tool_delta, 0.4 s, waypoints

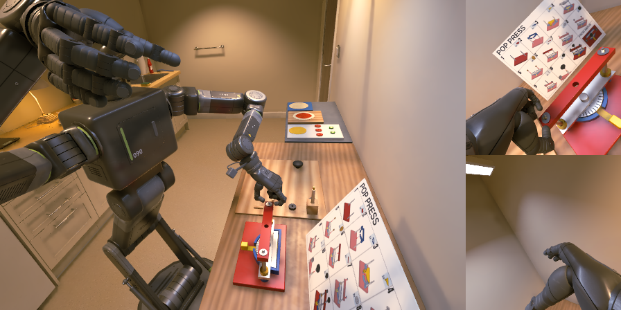R -84 31 262, 91 39 -11, -4 -18 -98, 96, tips 15 -12 123, 21 106 124, 4 106 125, -13 107 122, -28 104 102. L 71 583 644, 0 100 0, -89 0 46, 20, tips 17 -23 107, 17 -71 108, 6 -44 74, -10 -40 66, -21 -39 59. Base. Camera 716, -5 50 86, 100 10 0

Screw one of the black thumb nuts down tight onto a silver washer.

R500500500500500500500 L499500465t500500500i500500500m500500500r500500500l500500500 B500500500
